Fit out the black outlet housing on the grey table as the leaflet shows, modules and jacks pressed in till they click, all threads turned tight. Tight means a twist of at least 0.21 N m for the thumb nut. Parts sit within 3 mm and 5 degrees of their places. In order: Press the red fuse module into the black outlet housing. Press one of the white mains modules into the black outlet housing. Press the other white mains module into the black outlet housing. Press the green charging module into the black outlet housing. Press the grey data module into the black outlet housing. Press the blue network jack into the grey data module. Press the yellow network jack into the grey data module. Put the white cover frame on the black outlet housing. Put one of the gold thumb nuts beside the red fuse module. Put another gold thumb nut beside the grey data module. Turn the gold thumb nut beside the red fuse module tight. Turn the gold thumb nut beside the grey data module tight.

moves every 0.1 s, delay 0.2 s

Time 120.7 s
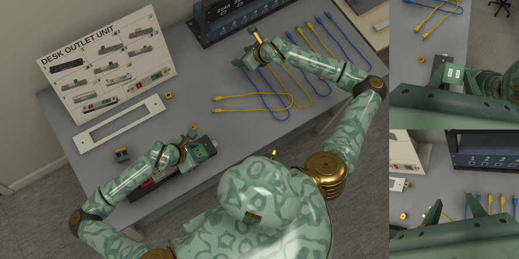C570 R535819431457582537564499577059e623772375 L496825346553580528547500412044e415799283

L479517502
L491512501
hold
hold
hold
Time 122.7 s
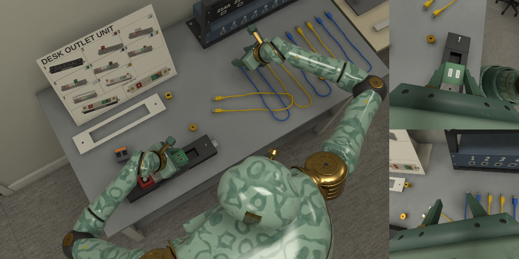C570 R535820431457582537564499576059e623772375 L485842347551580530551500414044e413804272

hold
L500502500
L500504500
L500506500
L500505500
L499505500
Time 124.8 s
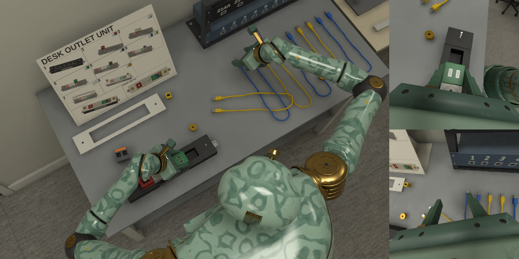C570 R535820431457582537564499577059e623772375 L485847347552579531550500414044e415806271

hold
hold
L499499500
L499498500
hold
hold
L500499500500500500500
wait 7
R487499495500497500500 L500499500500500501515
R473499489500493500500 L499498500499500501500
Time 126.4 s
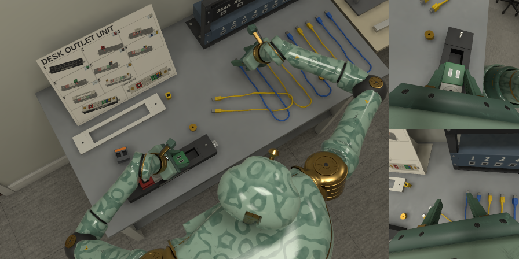C570 R535820431457582537564499577059e623772375 L485847347552580531550500414044e415806271

R458499483500489500500
R450498479500487501500 L500497499
R447498475500486501500 L500488499500499500500
R447498474501486501503 L498477500500497500500
R447499472501486501500 L491471502500492501500
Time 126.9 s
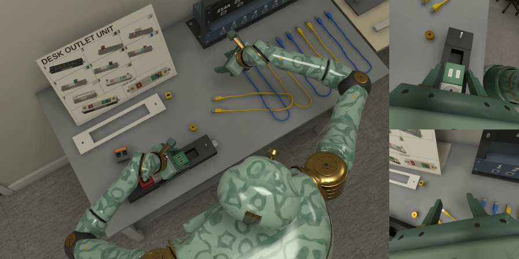C570 R514819422450582528548500588059e610775382 L485845347551580530551500414059e414805272

R449501470500487501500 L481471505500487501500
R451502467500487500500 L470475508500484500500
R453503464500487501500e463503506 L462481509500482500500
R455505462500486501500 L455485509499482500500
R457506460500486501500 L452486508499482501500
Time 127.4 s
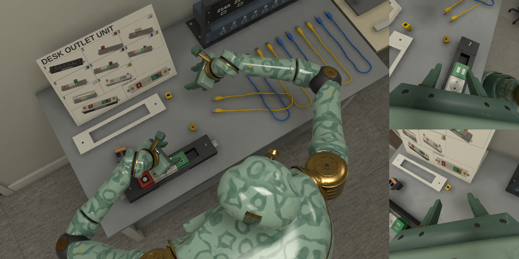C570 R487820406444581515526500597062e590777387 L473831350542581542570500428059e409799269

R458506458500486501500 L451486507500482501500
R461508456500487501500 L451487506500482501500
R463509455500486501500 L451489505500482500500
R465510454500486501500 L450490503500482500500
R468511452500486501500 L450492501500482501500
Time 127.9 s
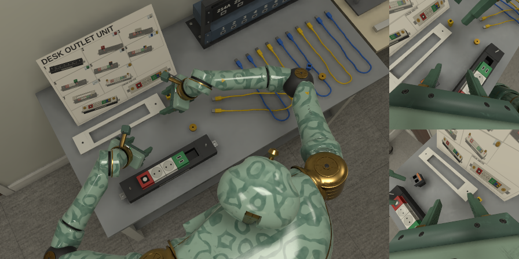C570 R465824384441581500500500600062e570781386 L447825354526581552589500455059e404793260

R470512451500486501503 L450492499500483501500
R473514453500486501500 L448493497500483501500
R477517458500486501500 L446495495500483501500
R484519470500489501500 L450496494499483500500
R491518483500493500500 L455496494499483500500
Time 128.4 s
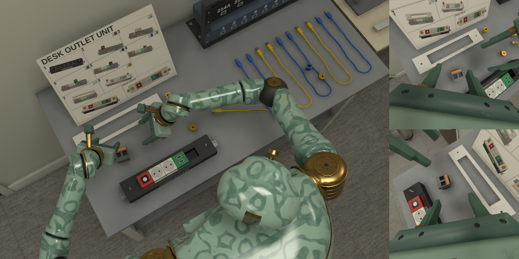C570 R450832360442580485475500597065e553786380 L419821353508582557599501485059e401788252

R497512493 L457497493500483501500
R500504498500499501500 L458498493500484501500
L466498493500487500500
L477498496500491500500
L489499498
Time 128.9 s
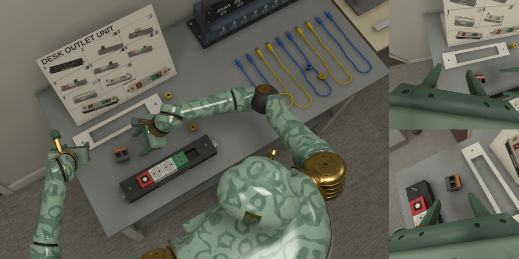C570 R447837355443580481468499595065e550789377 L396820350491582556599500515059e400785248

L497499499
hold
hold
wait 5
R492502496 L501500500
R482505493
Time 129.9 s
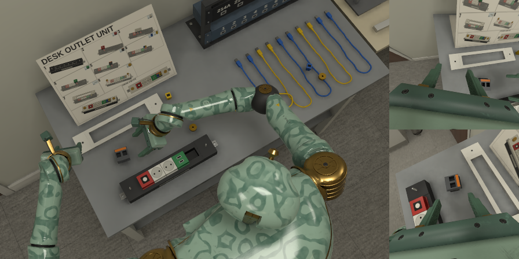C570 R447837355443580481468500595065e550789377 L394820350489582556598501517059e400784247

R474508491
R471510490500500500500
R475512491
R481512493500500500500
R487513496
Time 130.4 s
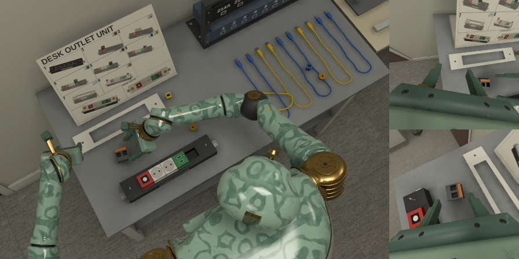C570 R436841351443580481468500595065e538791370 L394820350489582556598501517059e400784247

R492513497
R497508498
hold
R500499500
hold
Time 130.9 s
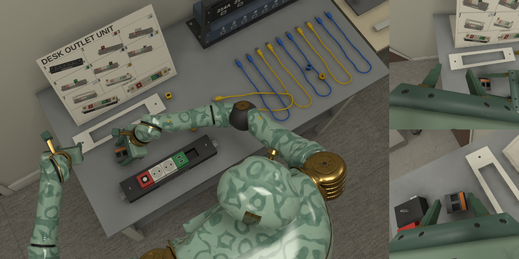C570 R431847349443580481468500595065e534793365 L394820350489582556599501517059e400784247

hold
hold
hold
R500502500
R500504501500500500494
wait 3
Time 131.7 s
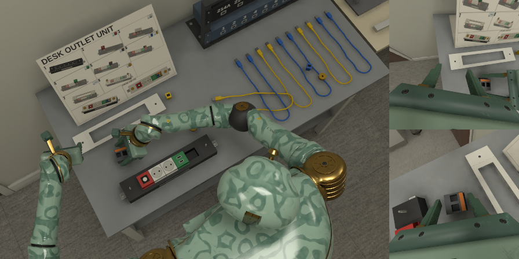C570 R430848350443580481468500595059e534793365 L394820350489582556599501517059e400784247

R500500500500500500471
hold
hold
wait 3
R500487500
R501473499
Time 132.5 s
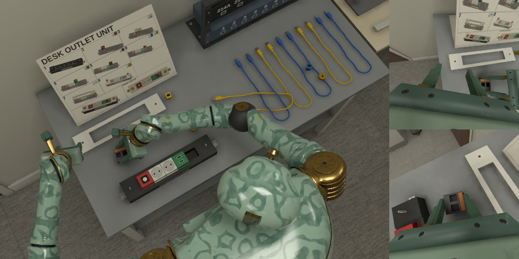C570 R430848350443580481468500595044e534793365 L394820350489582556599501517059e400784247

R504460499500498500500
R510454499500496500500
R526462500500495500500
R543475499500495500500
R553487499499495500500
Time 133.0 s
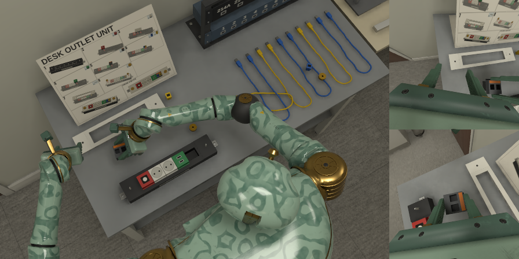C570 R433831350443580479465500594044e539784373 L394820350490582556599501517059e400784247

R556494500499495499500
R556499500500495499500
R557500499500495499500
R557500499499496499500
R557500499499496499500
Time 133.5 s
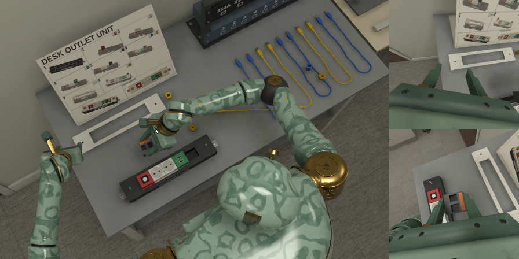C570 R461826350445580475458499591044e564783384 L394820350490582556599501517059e400784247

R554503499500495499500
R549506500500495500500
R536511500500496500500
R522515499500497499500
R510511499
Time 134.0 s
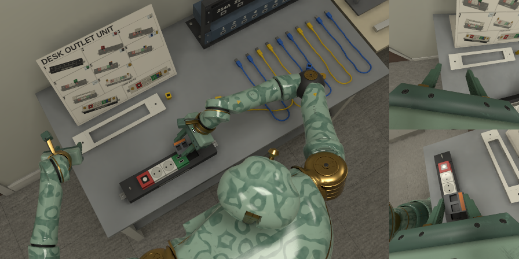C570 R488827350447580471452499587044e589783385 L394820350490582556599501517059e400784247

hold
hold
hold
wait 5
R500507500500499501500
R500515499
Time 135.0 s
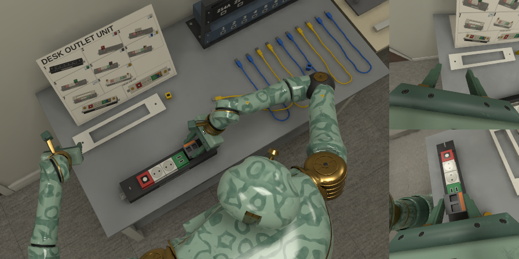C570 R492831350448580470450500586044e591784385 L394820350489582556599501517059e400784247

R500518499500499501500
R501518500
R501515500
R501511500
R500506500
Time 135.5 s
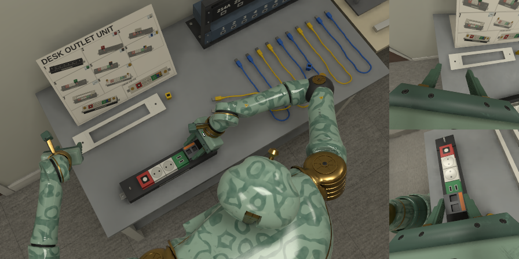C570 R492839350448580469448499586044e591788383 L394820350489582556599501517059e400784247

R500502499
hold
hold
R501500500
R501503500
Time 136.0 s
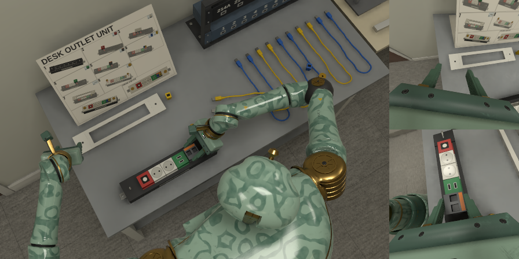C570 R492841350448580470449499586044e591789383 L394820350489582556599501517059e400784247

R500505500
R500506499
R500506499
R501505500
R501505500
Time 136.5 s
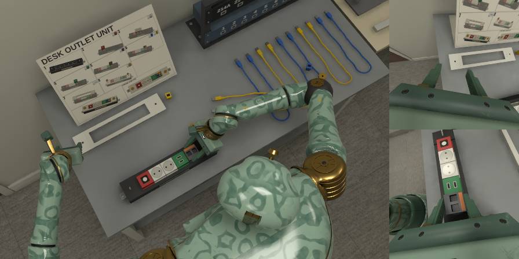C570 R492844350448580470449499586044e591791382 L394820350489582556599501517059e400784247

R501505500
R500506499
R500506499
R501508500
R501510500500500499500 L500500500
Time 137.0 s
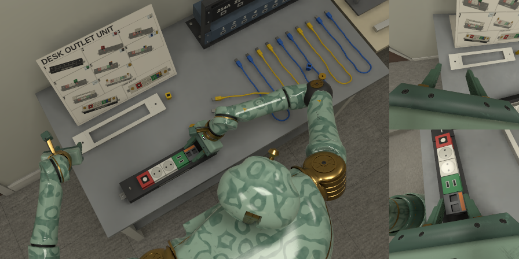C570 R492846350447579470448498586044e591792382 L395820350489582556599501517059e400784247

R501512499
R501515499
R501517499
R500500500500500499500
hold
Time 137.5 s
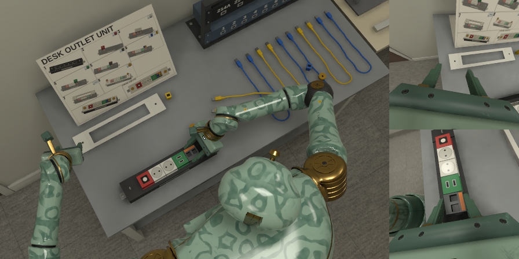C570 R492846350446578469448498586044e592792381 L395820350489582556599501517059e400784247

hold
hold
hold
hold
R501499499501500498500
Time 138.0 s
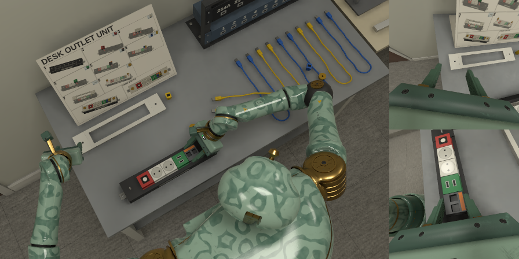C570 R492846350447579469448499586044e592792382 L395820350489582556599501517059e400784247

R501498499
hold
hold
R501499499500500500500
hold
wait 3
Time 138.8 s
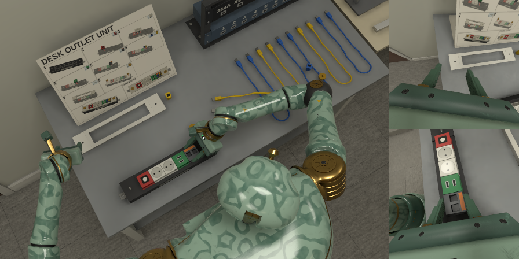C570 R492846350447579470449498586044e591792382 L394820350489582556599501517059e400784247

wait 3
R500499499500500500515
hold
R501498499
R501498500500500499500
hold
hold
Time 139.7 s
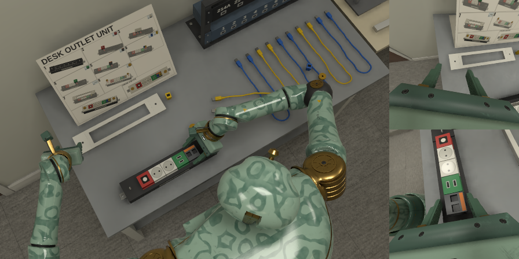C570 R492845350448580470449499586059e591791382 L395820350489582556599501517059e400784247

hold
R500491500
R500478500500501500500
R509472508500503500500
R522474520500506500497
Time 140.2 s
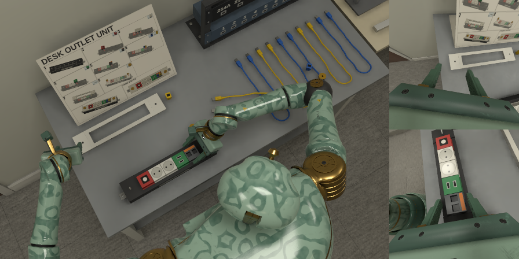C570 R492841350448580470449499586059e591789383 L395820350489582556599501517059e400784247

R533480531500507500500
R539487537500507500497
R541492539500508500500
R542494539500508499500
R542494539500507499500
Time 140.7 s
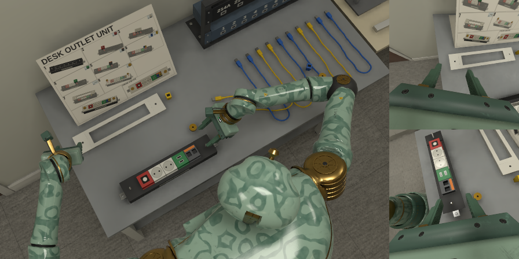C570 R508832365444580477460499592055e611780380 L395820350490582556599501517059e400784247

R542494540500507500500
R543495539500507500500
R543495538500507499496
R544495537500508499500
R545496536500508499500
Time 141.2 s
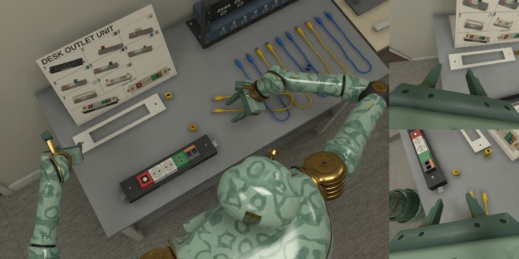C570 R533829388442580485474499597051e630772370 L395820350490582556599501517059e400784247

R546497534500508499500
R546497533500508499500
R548498532501507499500
R549500531501507500496
R550500529500507500500
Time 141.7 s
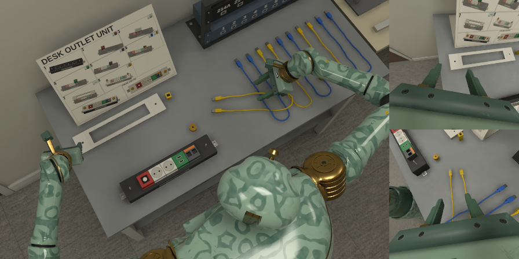C570 R555827404441581493487499599051e640766361 L395820350490582556599501517059e400784247

R550501528500507499497
R551502526500508499500
R552503524500508499500
R553504523500507499500
R553505522500507499497
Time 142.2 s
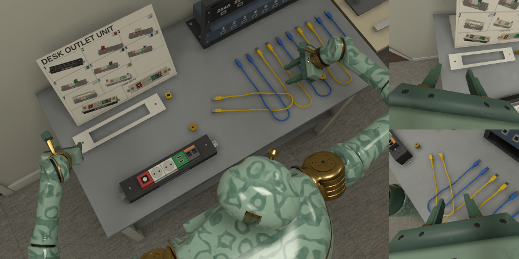C570 R582828418441581500500500600046e644763355 L395820350489582556599501517059e400784247

R553505522500508499500
R553505521500508499500
R551507520500508499500
R548509519500508499500
R538513516500507499500
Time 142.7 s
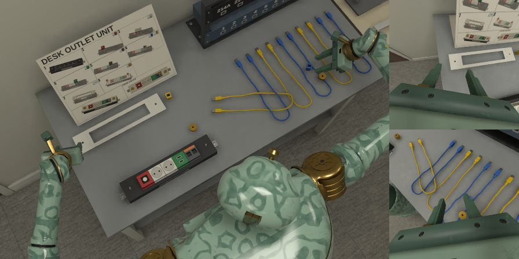C570 R610831430442581508514500599043e643764356 L395820350489582556599501517059e400784247

R524517510500505499500
R512514505
R504507502
hold
hold
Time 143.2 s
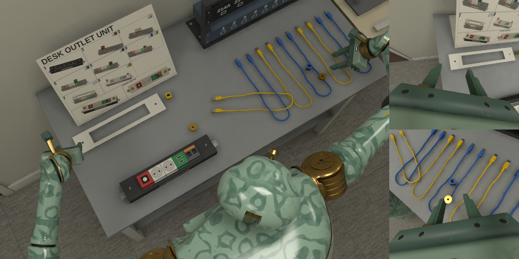C570 R622837435443581512521500598043e640769361 L395820350489582556599501517059e400784247

hold
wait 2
R489504501500501500500
R477508504500502501500
R467513506501502501500
R464515506501503500500
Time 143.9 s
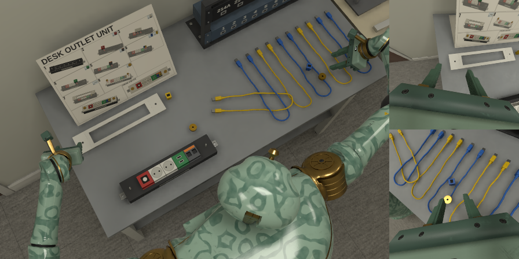C570 R619839435444582513522500598043e639770361 L395820350489582556599501517059e400784247

R470517505
R480517504500502501500
R488518503
R494517502500501500500
R497510500
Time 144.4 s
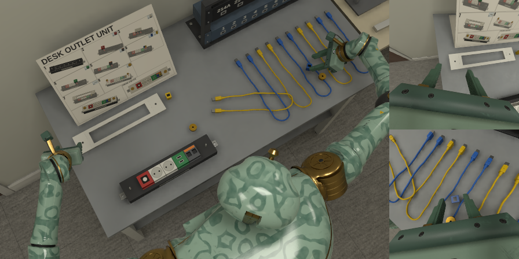C570 R604848438443581515526500597043e636774364 L395820350489582556599501517059e400784247

hold
hold
R501500500
hold
hold
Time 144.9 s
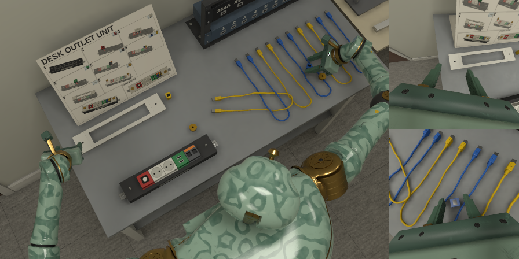C570 R603851439443581515526500597043e635775364 L395820350489582556599501517059e400784247

hold
R500501500
R500502500500500500494
R500502500
hold
hold
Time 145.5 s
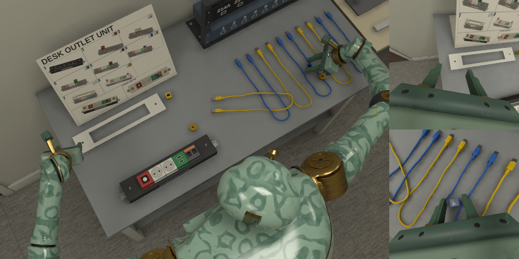C570 R603852439443581515526500597037e635776365 L395820350489582556599501517059e400784247

R500499500500500500471
hold
hold
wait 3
R501488499500499500500
R500474499500498500500
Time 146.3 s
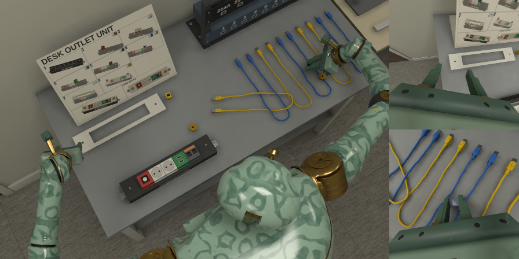C570 R603852439443581515526500597021e634776365 L395820350489582556599501517059e400784247

R497460497500496500500
R491454492500494500500
R479462482500491500500
R466475472500490500500
R458487467500491501500
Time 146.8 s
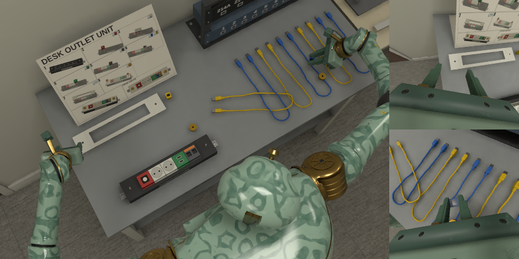C570 R601835437443581512520499598021e640767360 L395820350489582556599501517059e400784247

R456494465499491501500
R456498464499491501500
R456499464499492501500
R455499464500492501500
R455499464500492500500
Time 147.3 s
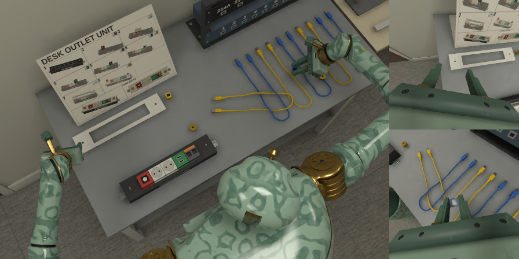C570 R579830419442581502503499600021e643764356 L395820350489582556598501517059e400784247

R456498464500492500500
R456498464499492501500
R456498464499492501500
R456499464500493500500
R456499464500493500500e485509516
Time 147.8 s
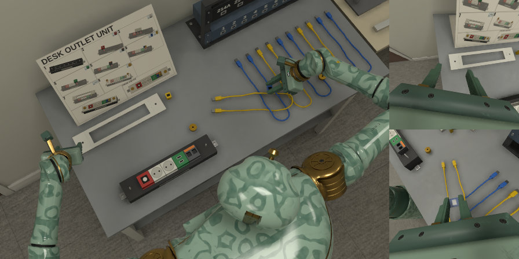C570 R555830401442581494489500599021e641767359 L395820350489582556598501517059e400784247

R456498464500492500500e482511518
R456497465500492501500
R457499464499492500500
R457498464499492500500
R456498464500492500500
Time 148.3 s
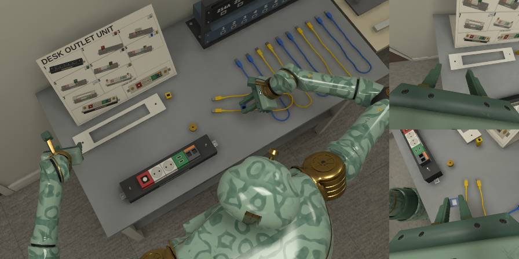C570 R532829382443581486476499597021e630774369 L395820350489582556598501517059e400784247

R457498464500493501500
R457498465500493501500
R457498465500492500500e453512519
R457499465500492500500
R459502466500492500500
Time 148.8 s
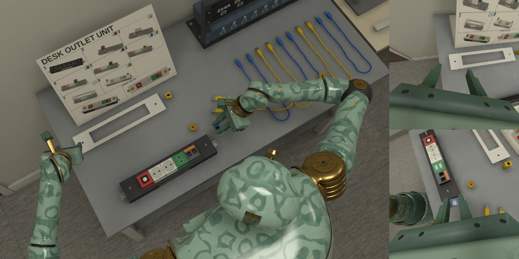C570 R509828363446581478462500593021e609783380 L395820350489582556598501517059e400784247

R463505469500492501500
R474510477500493501500
R485513486500496500500
R494510494
hold
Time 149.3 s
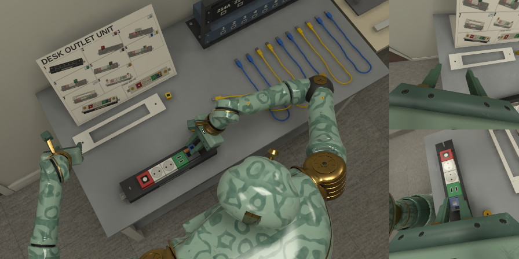C570 R491831348450581471450500586021e588789383 L394820350489582556598501517059e400784247

hold
hold
hold
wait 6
R501508501501499501500
R501515502
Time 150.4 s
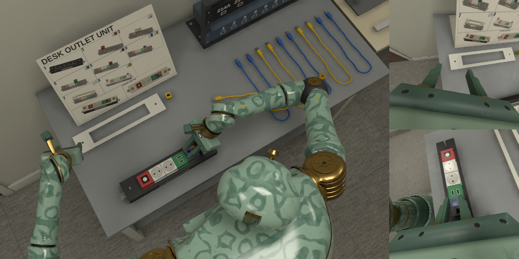C570 R490833348450582471449500586021e587789383 L395820350489582556599501517059e400784247

R500517502501499501500
R500513501
R500507499
R501503500
hold
